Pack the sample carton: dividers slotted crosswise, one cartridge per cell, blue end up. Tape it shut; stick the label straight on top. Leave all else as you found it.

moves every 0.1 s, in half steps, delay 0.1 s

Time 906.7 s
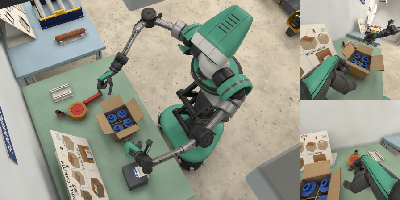C559 R449853471506571430400500491016t515525624i516569625m506543574r490540566l479539560e509809583 L495856397519571568597500474023t515480624i515427626m506456574r490460566l479461560e579831397

Rt500508498i500492498m500500498r500500498l500500498
Rt500503500i500496500m500500501r500501500l501500500
Rt500501501i500499501m500500501r500500501 L503498500
Rt500500501i500499501l500500501
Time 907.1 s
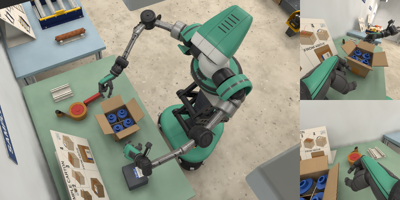C559 R449859471506571430400500491005t515532624i516561625m506543574r490540565l479539559e509812582 L495861397519570568596500474023t515480624i515427626m506456574r490460566l479461560e579833398

Rt500503499i500496499r500500499
R504504488t499500500i499500500r499500500 L494506511
R517510472t500503499i500498499r500500499 L486512527
R524514460t501506498i501494498m500500498r500500498l500500498 L481516541
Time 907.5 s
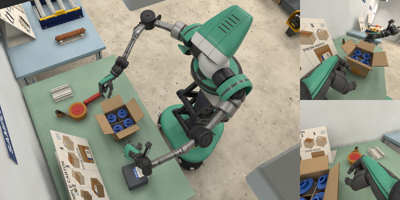C559 R450860468506571430400500491004t515533624i516560625m506543574r490540566l479539560e508813581 L494863399519571568596500474023t515480624i515427626m506456574r490460566l479461560e579835399

R525512459t501511497i502490497m500500497r500500497l501500497 L478514541
R522496466502500501500i502491497m500500497r500500497e490496477 L482498536496500502500
R517478475t500505499i500496499m500500497r500500497l501501497 L486478527493498502500
R513464477504500501500t499491503i498508503m500500502r500500502l500500502 L489464527490498503500
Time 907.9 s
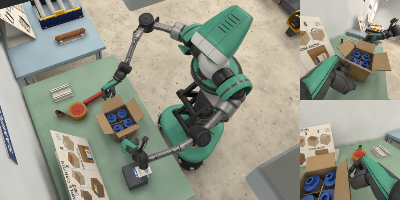C559 R454860462506571430400500491000t516541622i517552623m506543571r490540563l479539557e507814577 L490864405518572567596500474023t515480624i515427626m506456574r490460566l479461560e578837401

R515464474506500499500t499489503m500500502r500500502l500500502 L488464529490500503500
R518468468504500501500t500489503 L484468533490500503500
R520474465504500501500t501493501m500500502r500500502l500500502 L479474537489500504500
R525482461504500501500 L478482541489500504500
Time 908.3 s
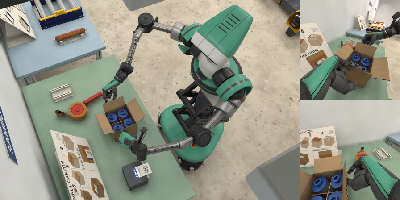C559 R457854457506573432400500491006t512531625i516560626m506544573r490540564l479539558e505811573 L487857411517576562597500475023t515480624i515427626m506456574r490460566l479461560e578837401

R528490458504500501500t504498501m500500501 L477490543490500503500
R531502461504500501500e490492464 L476502540490500503500
R534510463506500499500t505499501 L472512536490500503500i500497500
R538520471506500499500t505499501 L467522530490500503500
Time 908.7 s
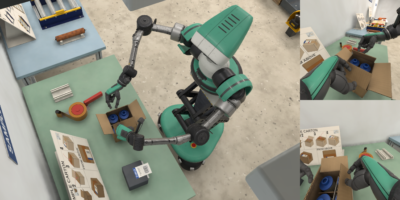C559 R462853449505576435400499491006t513531625i515560626m506543574r490540566l479539560e503809567 L482856419515581556597500474022t515480624i515430625m506456574r490460566l479461560e576837403

R544528479506500499500t504499501 L463526522490500503500i499495500
R546538490504500501500t503498500 L462526513490500503500i499493500
R545544495504500501500 L465518506490500503500
R532536498t499495501 L466512517492500501500i499493501
